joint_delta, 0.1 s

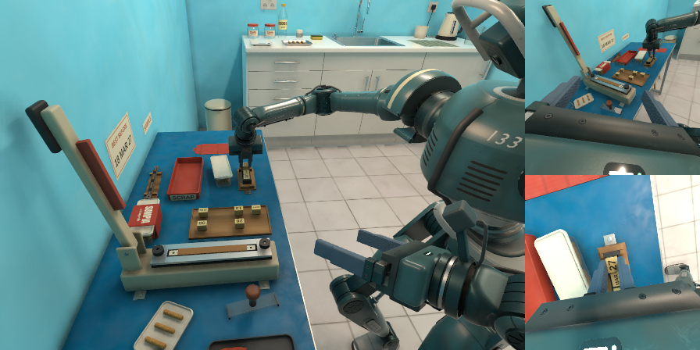R joints 54 65 -57 89 -122 98 116, 453 -491 790, -5 -34 -94, -99 13 1, 19. L joints 19 49 -7 135 -96 53 -35, 419 124 1013, 50 -83 -25, -83 -39 -39, 110. Torso joints 299. Camera 619 391 1333, -21 -81 -55, -97 24 2

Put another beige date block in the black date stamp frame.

R493498498496497491501481
